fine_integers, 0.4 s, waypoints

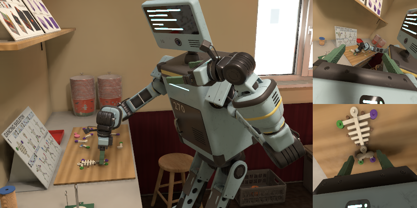R 456 -208 856, 13 -5 -99, -34 -94 0, 67. L 334 336 1354, 30 -94 -16, -90 -33 27, 110. Base. Camera 868 1186 1528, -44 -86 -27, -89 46 -2
45622,-20753,85598,30638,-5383,2159,6727,33447,33611,135389,16572,-8912,11505,11000,0,0,0

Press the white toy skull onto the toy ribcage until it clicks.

43316,-25248,89122,30369,-4267,4514,6727,33438,33617,135394,16573,-8912,11507,11000,1,1,0
